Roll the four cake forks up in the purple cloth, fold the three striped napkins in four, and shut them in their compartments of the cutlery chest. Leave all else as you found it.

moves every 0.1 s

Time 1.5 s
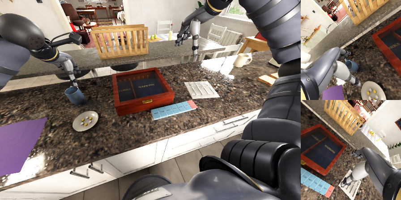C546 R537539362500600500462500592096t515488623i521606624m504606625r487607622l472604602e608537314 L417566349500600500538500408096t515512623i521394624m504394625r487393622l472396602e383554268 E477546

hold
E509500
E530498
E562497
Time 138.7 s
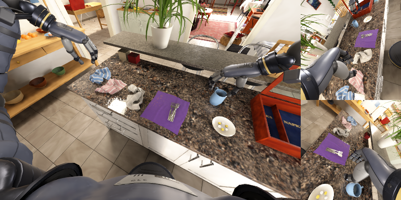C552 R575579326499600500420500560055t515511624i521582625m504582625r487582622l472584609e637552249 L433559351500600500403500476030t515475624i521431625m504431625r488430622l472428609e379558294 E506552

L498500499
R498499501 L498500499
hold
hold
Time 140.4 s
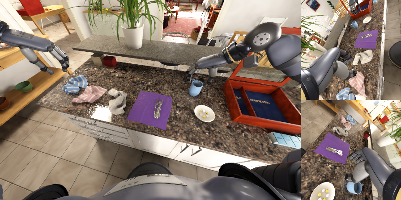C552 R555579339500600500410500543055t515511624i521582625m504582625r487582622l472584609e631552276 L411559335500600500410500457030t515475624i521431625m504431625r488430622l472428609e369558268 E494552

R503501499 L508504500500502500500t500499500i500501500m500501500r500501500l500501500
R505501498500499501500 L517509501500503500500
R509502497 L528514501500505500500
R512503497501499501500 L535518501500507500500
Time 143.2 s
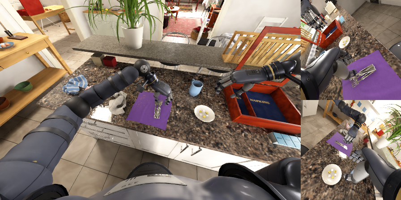C552 R588588329483598505406483529055t515511624i521582625m504582625r487582622l472584609e638551247 L519615337502600499403502525028t515475624i521432625m504432625r488431622l472429609e428584307 E494552

R512503496501498502500 L526530499501504499500
R511503496 L517535498
R508502497500499501500 L507531499
R506501498500499501500 L501523500
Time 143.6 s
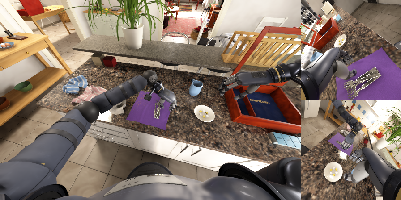C552 R593589327481598505406480527055t515511624i521582625m504582625r487582622l472584609e638550245 L525629336502600499404502527028t515475624i521432625m504432625r488431622l472429609e435590306 E494552

L499512500
hold
L500500500
hold
R500500500
L499500500
L499501500
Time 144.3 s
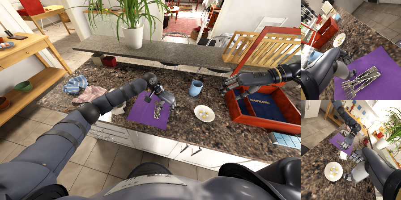C552 R593589327481598505406480527055t515511624i521582625m504582625r487582622l472584609e638550244 L525631336503600499404503527028t515475624i521432625m504432625r488431622l472429609e435592305 E494552

L499503500
L499504500
L499505500
L499505500
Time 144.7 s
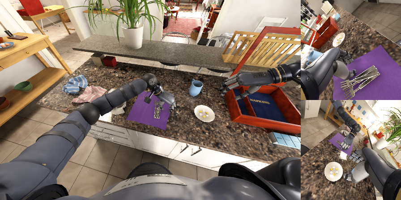C552 R593589327481598505406480527055t515511624i521582625m504582625r487582622l472584609e638550244 L525632336503600500404503527028t515475624i521432625m504432625r488431622l472429609e435592304 E494552

L499505500
L499504500
L500504500
L500504500
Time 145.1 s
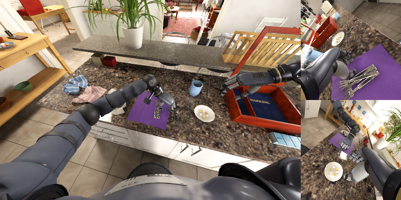C552 R593589327481598505406480527055t515511624i521582625m504582625r487582622l472584609e638550244 L525634336503600500404503527028t515475624i521432625m504432625r488431622l472429609e435593304 E494552

L499505500499500499500
L500500500500500500500
L500500500500500500500
hold
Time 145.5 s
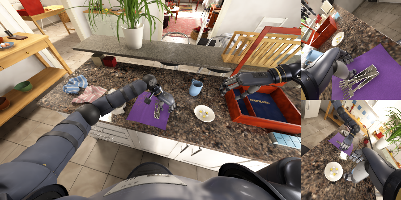C552 R593589327481598505406480527055t515511624i521582625m504582625r487582622l472584609e638550244 L525634336503600500404503527028t515474624i521432625m504432625r488431622l472429609e435593304 E494552

hold
hold
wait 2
L500501500
L500502500
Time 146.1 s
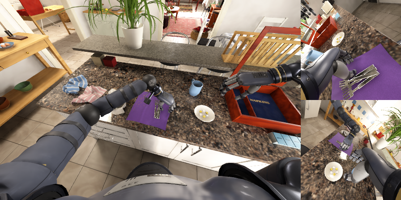C552 R593589327481598505406480527055t515511624i521582625m504582625r487582622l472584609e638550244 L525634336503600499404503527028t515474624i521432625m504432625r488431622l472429609e435593304 E494552

hold
Lt500501500
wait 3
Lt500496500i500505500m500505500r500505500l500505500
L499502500
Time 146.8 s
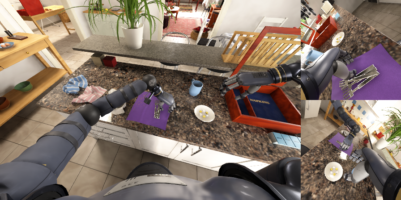C552 R593589327481598505406480527055t515511624i521582625m504582625r487582622l472584609e638550244 L525634336503600499404503527025t515474624i521434626m504434625r488433622l472431609e435593304 E494552

L498502500i500505500m500505500r500505500l500505500
L498502500t500495500i500506500m500505500r500505500l500505500
L498502500i500505500m500505500r500505500l500505500
L498502501t500496500i500506500m500505500r500505500l500505500
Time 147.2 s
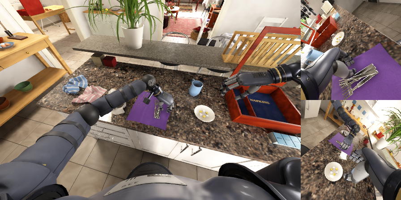C552 R593589327481598505406480527055t515511624i521582625m504582625r487582622l472584609e638550244 L524634337503600499404503527015t515470624i521440626m504440625r488440622l472438609e435593304 E494552

L498502501t500495500i500506500m500505500r500505500l500505500
L498502501t500495500i500506500m500505500r500505500l500505500
L498502500t500495500i500506500m500505500r500505500l500505500
L498502500t500494500i500506500m500505500r500505500l501505500
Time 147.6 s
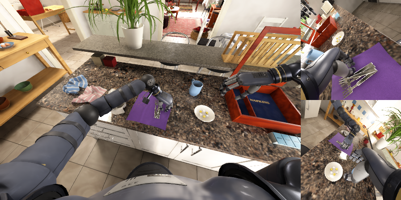C552 R593589327481598505406480527055t515511624i521582625m504582625r487582622l472584609e638550244 L523634337503600499404503527004t515466625i521447626m504446626r488445622l472444609e434593304 E494552

L498502500t500494500i500506499m500505500r500505500l501505500
L498502500t500494500i500506499m500506500r500506500l500505500
L498502500t500493500m500505500r500505500l500505500
L499503500t500492499
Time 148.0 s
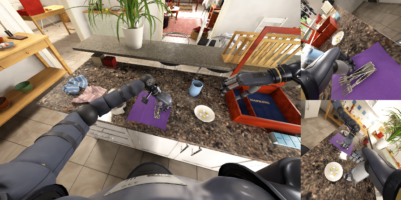C552 R593589327481598505406480527055t515511624i521582625m504582625r487582622l472584609e638550244 L522634337503600499404503527000t515461626i521451625m504452626r488452622l472450609e433593304 E494552

Lt500492499
Li499500500m500502499
Lt502487495i499505498m500504498
Lt503479491i499510496m501506496
L501502500t503475489i499513495m501507496
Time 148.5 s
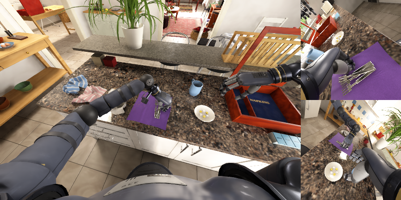C552 R593589327481598505406480527055t515511624i521582625m504582625r487582622l472584609e638550244 L522634337503600499404503527000t514458625i521450625m504453626r488453622l472451609e433593304 E494552

Lt503477490
hold
L500501500
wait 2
L501499500500500502500
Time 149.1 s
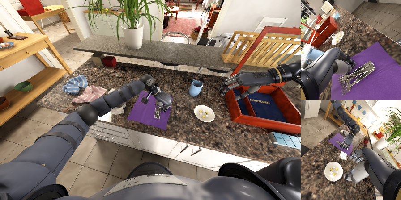C552 R593589327481598505406480527055t515511624i521582625m504582625r487582622l472584609e638550244 L522634337503600499404503527000t515456624i523450626m504454625r488453622l472451609e433594304 E494552

L502498500501500504500
L502498500501500504500
L502498500501500504500
L501498500
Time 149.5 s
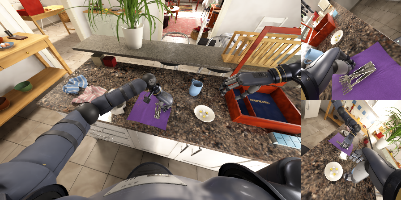C552 R593589327481598505406480527055t515511624i521582625m504582625r487582622l472584609e638550244 L522633337497600500404497527000t515456624i523450626m504454625r488453622l472451609e435592305 E494552

hold
Lt500501501i498500500m500496500r500497500l500496500
hold
Lr500497500
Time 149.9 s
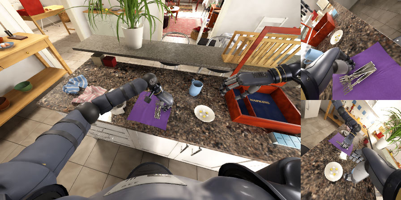C552 R593589327481598505406480527055t515511624i521582625m504582625r487582622l472584609e638550244 L523633337497600501404496527000t515458625i522448626m504451625r488451622l473448609e435591305 E494552

Lt500497499i499502499m500499500
Lt501497499i500502499
hold
Lt501501499i500499500m500498500r500497500l500498500
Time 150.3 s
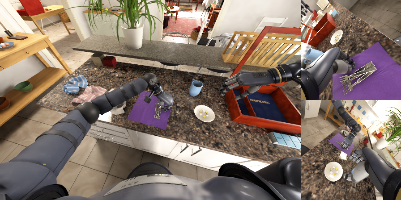C552 R593589327481598505406480527055t515511624i521582625m504582625r487582622l472584609e638550244 L523633337497600501404497527000t515458625i521448626m504450625r488449622l472447609e435591305 E494552

L500500499t500509500i500492501m499490501r500491500l499491501
L502500499t500516500i500486501m500486501r500487500l500488500
L503499499t500516500i500483501m500486500r500484500l500488500
L503499499i500490499m500490500r500490500
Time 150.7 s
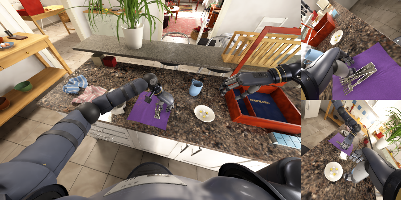C552 R593589327481598505406480527055t515511624i521582625m504582625r487582622l472584609e638550244 L523633337497600501404497527019t515470625i521436627m504437626r488437622l472436610e436591305 E494552

L502499499m500494499r500494500l500493500
L502500499
L502500499
L503500499
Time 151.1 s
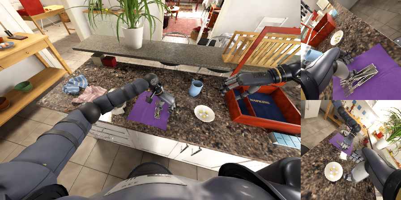C552 R593589327481598505406480527055t515511624i521582625m504582625r487582622l472584609e638550244 L524633336497600501404497527029t515475625i521432626m504431625r488431622l472429610e436591305 E494552

L503499499
L502499499
L501500499
hold
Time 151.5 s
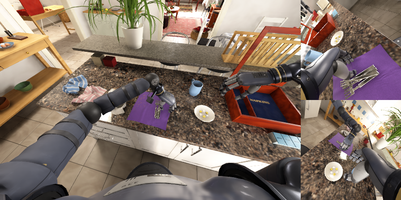C552 R593589327481598505406480527055t515511624i521582625m504582625r487582622l472584609e638550244 L525633336497600501404497527029t515475625i521432626m504431625r488431622l472429610e437591305 E494552

L500500500
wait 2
L500501500500500501500
L500502500
L500502500
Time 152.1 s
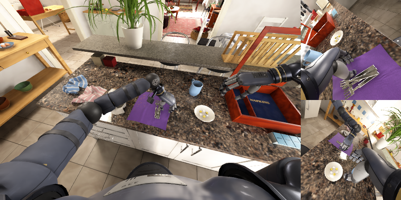C552 R593589327481598505406480527055t515511624i521582625m504582625r487582622l472584609e638550244 L525633336496600501404496527029t515475625i521432626m504431625r488431622l472429610e438591305 E494552

L500502499
L500502499501501500500
hold
L499500500500500500500
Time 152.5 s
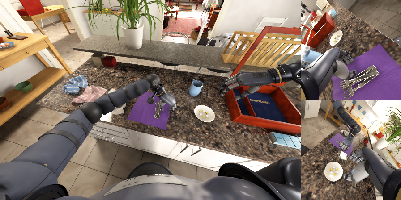C552 R593589327481598505406480527055t515511624i521582625m504582625r487582622l472584609e638550244 L526634336496600502404496528029t515475625i521432626m504431625r488431622l472429610e438591305 E494552

hold
L500501500i500499500
L500502500
L500503500
L499504500
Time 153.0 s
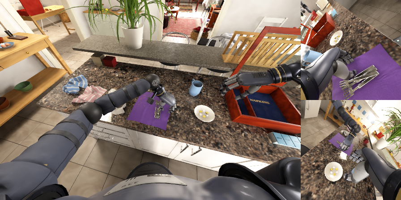C552 R593589327481598505406480527055t515511624i521582625m504582625r487582622l472584609e638550245 L526634336496600501404496528029t515475625i521432625m504431625r488431622l472429610e438591305 E494552

hold
L499504501
Li500498501
L499505500m500500501
hold
Li499497501
Li499496500
Lm500499500
hold
Li500496501m500498501
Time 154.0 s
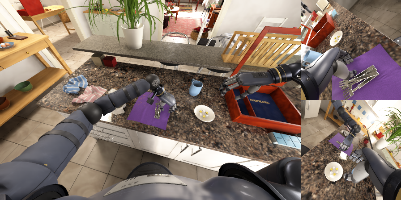C552 R593589327481598505406480527055t515511624i521582625m504582625r487582622l472584609e638550245 L526634336497600501404497528028t515475625i520432625m504432625r488431622l472429610e438592305 E494552

Li501496501
L499504501500500500500
L499505501499500499500i501496501
L499505501499500498500
L498504501499500498500
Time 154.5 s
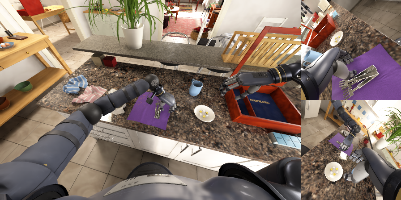C552 R593589327481598505406480527055t515511624i521582625m504582625r487582622l472584609e638550245 L526634336499600500404499528029t515475625i521431625m504432625r488431622l472429610e437592305 E494552

Li500496501m499498501
L500505500m499498501
L500505500500500500500i500498501
hold
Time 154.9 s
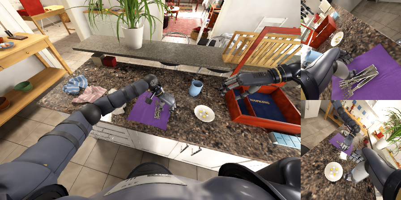C552 R593589327481598505406480527055t515511624i521582625m504582625r487582622l472584609e638550245 L526634336501600500404501528029t515475624i521430626m504431625r488431622l472429610e437593305 E494552

L500504500i500499501
Lm500498500
hold
Lm501499500
Li500499500m501500500
Lm500501500
Lt500496500i500506500m500505500r500505500l500505500
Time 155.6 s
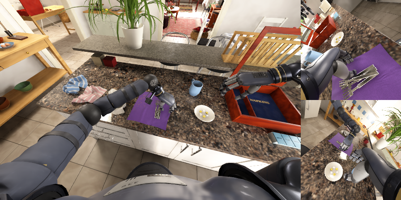C552 R593589327481598505406480527055t515511624i521582625m504582625r487582622l472584609e638550244 L526634336501600500404501528030t515475625i521430626m504430625r488431622l472429610e437593305 E494552

L499505500t500495500i500507500m500505500
Lt500494500m500506500r500506500l500506500
L497505501t500495500i500508499m500506500r500506500l501506500
Lt500494500i500507500m500506500r500506500l501506500
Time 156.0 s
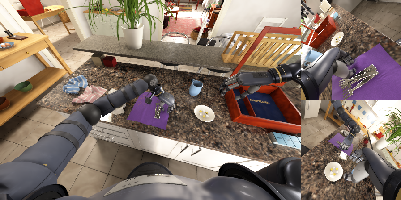C552 R593589327481598505406480527055t515511624i521582625m504582625r487582622l472584609e638550245 L525634336501600500404501528017t515470625i521439626m504438626r487439622l472437610e436593305 E494552

L498505501t500495500i500506500m500506500r500506500l500506500
Lt500494500i500506500m500506500r500506500l500506500
L499506500t500493500i500507500m500506500r500506500l500506500
L499506500t500493499i500507499m500506499r500506500l500506500
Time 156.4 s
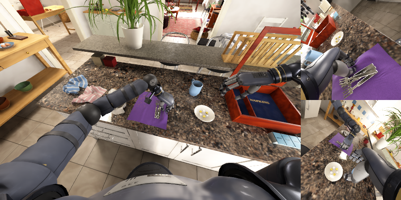C552 R593589327481598505406480527055t515511624i521582625m504582625r487582622l472584609e638550245 L525634337500600500404500528006t515467626i521446626m504445626r487446622l472444610e436593305 E494552

L499505500t500492499i500507499m500506500r500506500l500506499
L499505500t500491499i500506498m500505500r500506499l500506499
Lm500505500
L500505500t500491499m500505500
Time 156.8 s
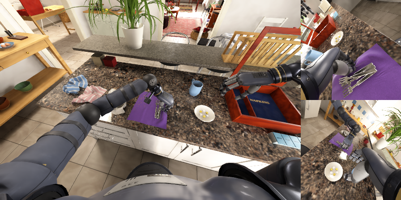C552 R593589327481598505406480527055t515511624i521582625m504582625r487582622l472584609e638550245 L524634337500600500404500528000t515464626i521450625m504451626r487452621l472451609e436593305 E494552

Lt500492497i499502499m500501499r500501500
L499505500t501487496i499505499m500502499
Lt501484494i499508497m500503498
L499505500t501484495
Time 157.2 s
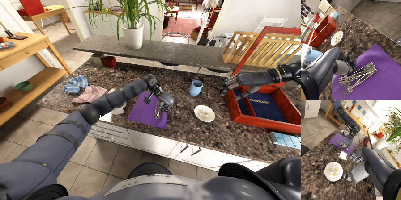C552 R593589327481598505406480527055t515511624i521582625m504582625r487582622l472584609e638550244 L524634337500600500404500528000t515463625i521450625m504452625r487453621l472451609e435593305 E494552

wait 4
L500506500
hold
hold
Lt502477492i499511496m501504498
Lt503468486i498516493m501507496
Lt503466485
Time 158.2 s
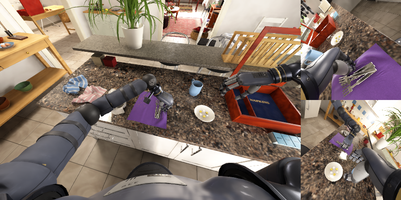C552 R593589327481598505406480527055t515511624i521582625m504582625r487582622l472584609e638550245 L523634337500600500404500528000t515462625i522451625m504452625r487453621l472451609e435593305 E494552

Li497517492m501508496
L500504500
L501503500
L501502500
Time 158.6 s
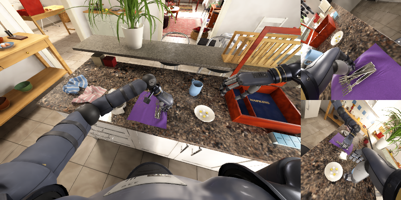C552 R593589327481598505406480527055t515511624i521582625m504582625r487582622l472584609e638550244 L523634337500600500404500528000t515460625i521449626m504452625r487453621l472451609e435593304 E494552

L500500500t504468485
L500498500
L500497500
L500495500
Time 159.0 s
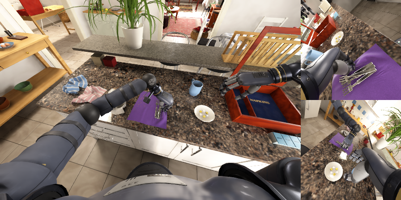C552 R593589327481598505406480527055t515511624i521582625m504582625r487582622l472584609e638550244 L523633336500600500404500528000t515460625i521449626m504452626r487453621l472451609e435593304 E494552

L500494500
L500493500
L500493500
L500493500
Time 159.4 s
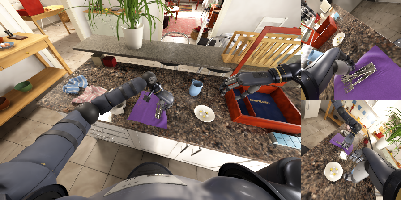C552 R593589327481598505406480527055t515511624i521582625m504582625r487582622l472584609e638550244 L523630337500600500404500528000t515460625i521449626m504452626r487453621l472451609e435592305 E494552

L500493500
hold
L500498499
hold
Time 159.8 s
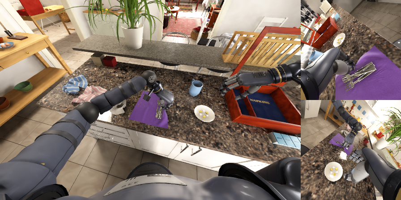C552 R593589327481598505406480527055t515511624i521582625m504582625r487582622l472584609e638550244 L523629336500600500404500528000t515460625i521449626m504452626r487453621l472451609e435591305 E494552

hold
hold
hold
L500500500
hold
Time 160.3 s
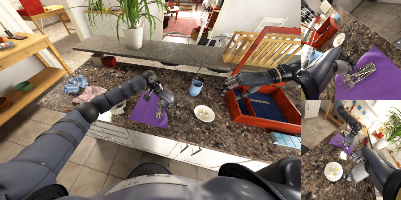C552 R593589327481598505406480527055t515511624i521582625m504582625r487582622l472584609e638550244 L523629336500600500404500528000t515459625i521448626m504452626r487453621l472451609e435591305 E494552

hold
hold
hold
hold
hold
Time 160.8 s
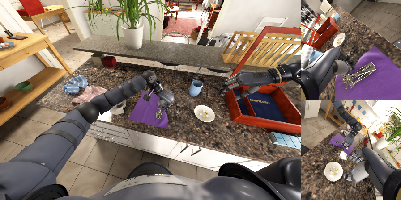C552 R593589327481598505406480527055t515511624i521582625m504582625r487582622l472584609e638550244 L523629336500600500404500528000t514458625i521448626m503451626r487453621l472451609e435591305 E494552

hold
hold
L499498500500500499500
L498496500499499497500
L497494501499499495500
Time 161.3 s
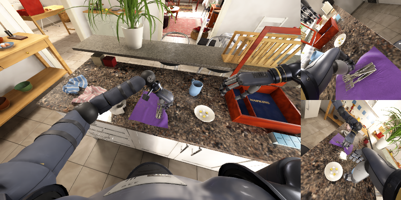C552 R593589327481598505406480527055t515511624i521582625m504582625r487582622l472584609e638550244 L523628336503600499404503527000t514458625i521448626m503451626r487453621l472451609e434591305 E494552

L496492501499500494500
L496491501498500494500
L496492501498499494500
L495493502498500493500
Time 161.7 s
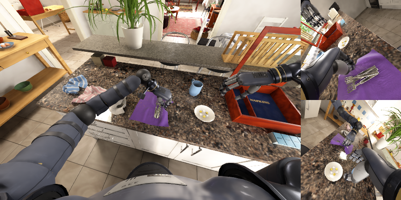C552 R593589327481598505406480527055t515511624i521582625m504582625r487582622l472584609e638550244 L522624337513599497404513526000t514458625i521448626m503451626r487453621l472451609e431593304 E494552

L494493501498500493500
L493494502498500492500
L492495502498500492500
L492495502497500492500
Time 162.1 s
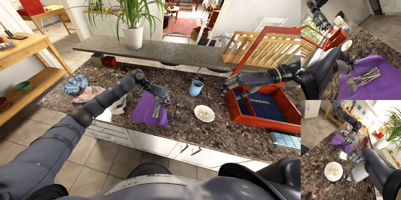C552 R593589327481598505406480527055t515511624i521582625m504582625r487582622l472584609e638550244 L519621338524597494407525526000t514458625i521448626m503451626r487453621l472451609e427596301 E494552

L492495502498500492500
L492496502498500492500
L492495502498500493500
L493496502498500494500
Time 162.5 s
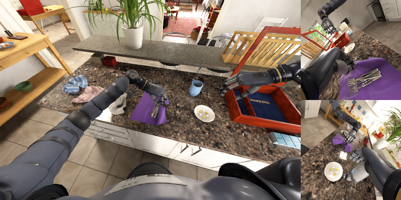C552 R593589327481598505406480527055t515511624i521582625m504582625r487582622l472584609e638550244 L516619339535593491410536525000t514458625i521448626m503451626r487453621l472451609e424598299 E494552

L495498501498500496500
L498499500499500498500
hold
hold
hold
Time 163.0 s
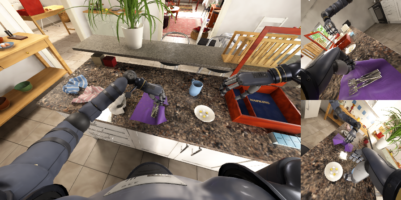C552 R593589327481598505406480527055t515511624i521582625m504582625r487582622l472584609e638550244 L515619339537592489411539524000t514458625i521448626m503451626r487453621l472451609e424599298 E494552

L502501499501500502500
L504502498501500504500
L508503498502500507500
L510504497503501509500
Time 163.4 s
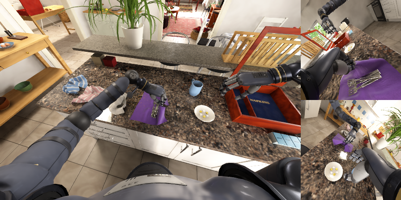C552 R593589327481598505406480527055t515511624i521582625m504582625r487582622l472584609e638550244 L517620338532594491409533525000t514458625i521448626m503451627r487453621l472451609e425598299 E494552

L510504497503500510500
L510504497503500510500
L510505497503500509500
L509506497502500509500
